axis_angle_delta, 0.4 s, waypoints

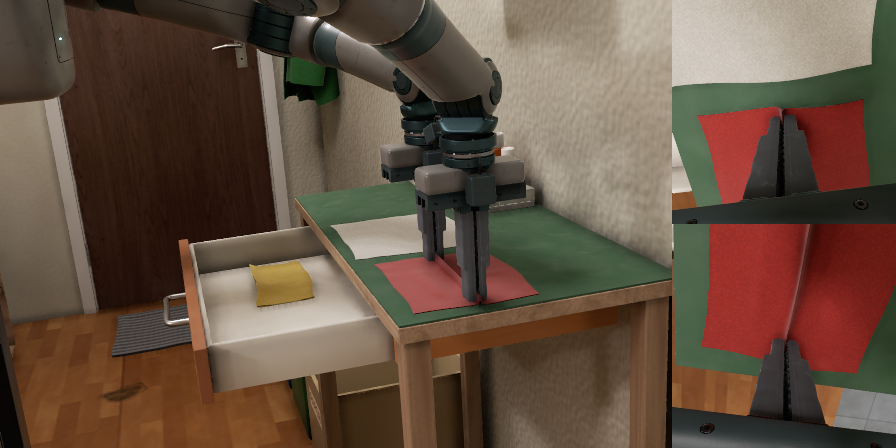R 615 -326 796, 0 0 -100, 100 1 0, 2. L 619 -152 796, 0 0 -100, 100 1 0, 2. Base. Camera 269 -1246 1176, 18 95 -27, 97 -21 -9

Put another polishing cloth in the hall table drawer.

right position: 0.0 -0.1 10.3; rotation: 0.83 -0.54 0.17 0.2; gripper: 0.0
left position: 0.0 0.0 10.3; rotation: 0.69 0.50 0.53 0.1; gripper: 0.3
base: 0.0 0.0 0.0
